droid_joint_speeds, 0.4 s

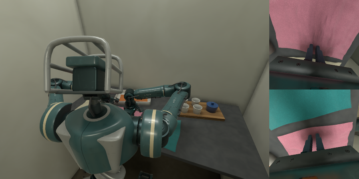R joints 98 26 -97 124 -86 83 21, 315 -49 22, -1 0 -100, -97 24 1, 13. L joints 104 42 -106 123 95 -79 -26, 364 138 19, 0 0 -100, -97 26 0, 10. Torso joints 254. Base. Camera -318 -241 635, 85 21 -49, 21 -98 -6

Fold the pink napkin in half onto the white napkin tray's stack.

[0.04, 0.00, -0.03, 0.00, 0.03, -0.03, 0.00, 0.73, 0.01, 0.00, 0.01, 0.00, 0.01, -0.01, -0.01, 0.73, -0.001, 0.000, 0.000, 0.000]
